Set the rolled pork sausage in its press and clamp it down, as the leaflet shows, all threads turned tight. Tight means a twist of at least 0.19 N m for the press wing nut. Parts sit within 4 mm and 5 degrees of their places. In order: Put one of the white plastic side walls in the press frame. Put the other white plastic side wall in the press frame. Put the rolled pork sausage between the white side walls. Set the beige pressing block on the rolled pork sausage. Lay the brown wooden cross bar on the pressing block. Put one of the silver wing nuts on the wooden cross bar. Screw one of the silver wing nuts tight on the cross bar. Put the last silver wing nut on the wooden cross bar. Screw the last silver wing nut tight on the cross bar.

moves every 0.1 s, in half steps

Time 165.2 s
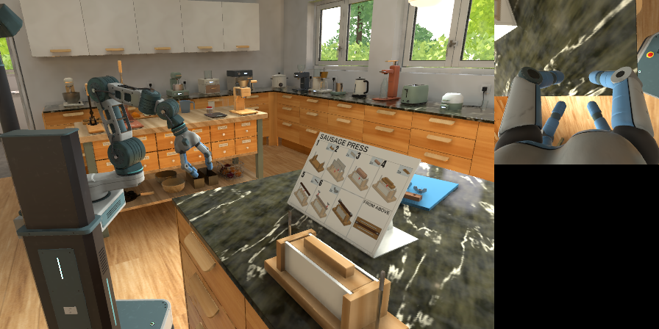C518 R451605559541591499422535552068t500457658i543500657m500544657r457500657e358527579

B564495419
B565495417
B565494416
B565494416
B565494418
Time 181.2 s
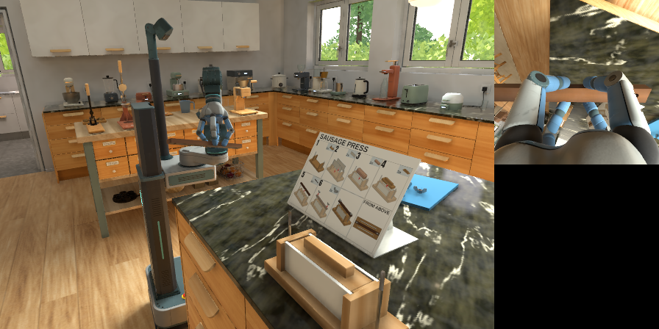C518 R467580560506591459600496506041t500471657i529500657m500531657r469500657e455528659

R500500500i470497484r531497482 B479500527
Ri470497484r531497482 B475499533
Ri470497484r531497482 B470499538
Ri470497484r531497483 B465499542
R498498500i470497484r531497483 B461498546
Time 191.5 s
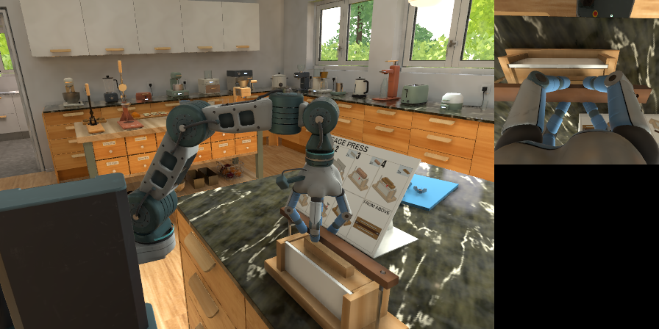C518 R540596419499600500525500597041t500471657i529500657m500531656r469500656e471536437

R500510498t500520491i470494484r532494482
R498510500i470494484r532494482
R498510502i470494484r532494482
R500510500i470494484r532494482
R500510500i470494484m499472486r532494482
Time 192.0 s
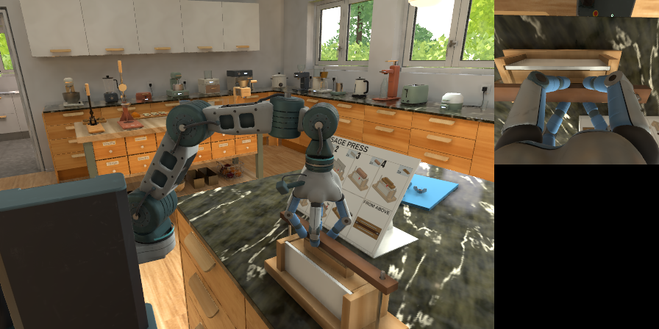C518 R540599419499600500526500597041t500471657i529500657m500531656r469500656e471535437

R500512500i470494484r532494482
R500510500i470494484r532494482
R500510500i470494484r532494482
R500510500i470494484r532494482
Rt500519492i470494483r532494482
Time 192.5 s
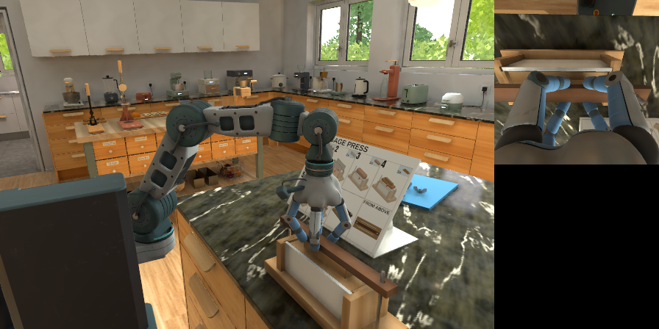C518 R540601419499600500526501597041t500471657i529500656m500531656r469500656e471536437

R500498500i470494484r532494482
Ri470494484r532494482
Ri470494483r532494482
Ri470493483r532494482
Ri470493483r532494482
Ri470493484r532494482
Rt500510496i483497492m500484493r519497491
Rt500501500i498500500m500498500r502500500
Rt500498500i502500500m500502500r498500500
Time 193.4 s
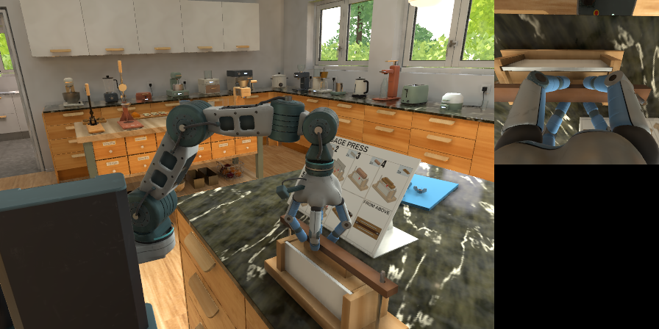C518 R540601419499600500525501597043t500470657i530500657m500532656r469500656e471536437

Rt500496500i504500500m500504500r496500500
Rt500491500i508500500m500508500r492500500
R498500500t500490500i510500500m500509500r491500500
Rt500493500r494500500
Rt500498500i503500500m500501500r498500500
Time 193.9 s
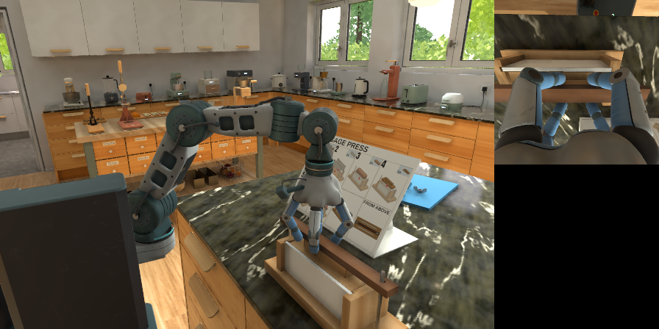C518 R540601419499600500526501597064t500459657i540500657m500542657r459500657e471536437

hold
Rm500498501r501500501
hold
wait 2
R500488502
R500472508500498498500t500505500i495500500m500494500r506500500
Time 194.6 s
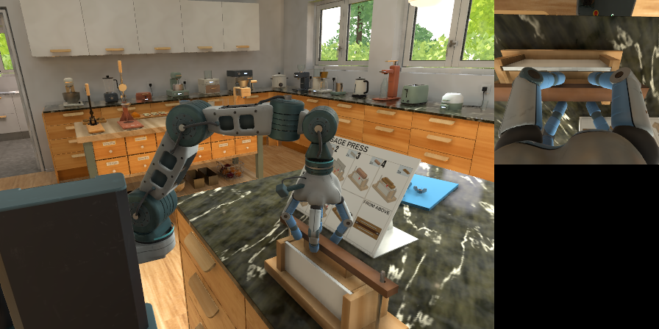C518 R540599419499600500525500597062t500459657i540500657m500540658r460500658e471535437

R499452528500496494500t500511500i489500500m500489500r512500500
R496438550498492490500t500508501i492500501m500493500r508500500
R489434572497488482500t500503499i494500499m500494498r507500498
R478440587497486476500t500503500i496500500m500496500r503500500
R464450592497486474500t500504498i495500498m500494498r506500498
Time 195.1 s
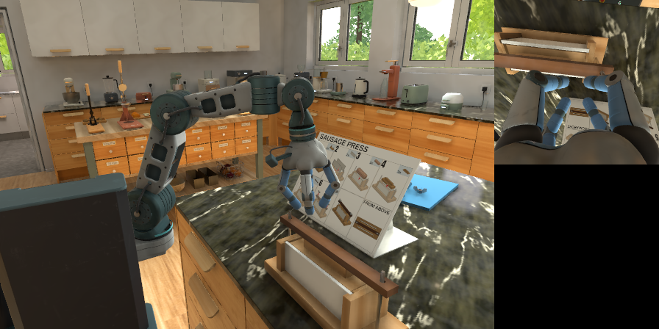C518 R538584436515599498516499599041t500469657i530500657m500530657r471500657e460530445

R456458594499486472500t500508497i489500496m500489496r512500496
R448468594499486470500t500501500i498500500m500498500r502500500
R438474591501486470500t500503499i494500498m500494498r506500498
R430482589501484474500t500497502i502500502m500503502r497500502
R428488587503484478500i504500502m500505502r494500502
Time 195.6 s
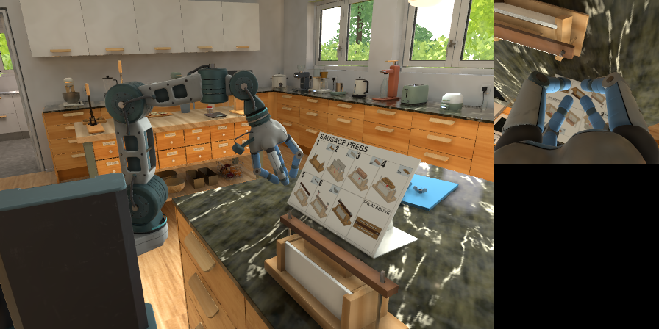C518 R523577460539592502502497600032t500473656i524500656m500524656r477500656e429525458

R426496583505486482500
R424498581505486488500
R420502578504484496500
R418504578504484502500
R419508574504484504500i501500500
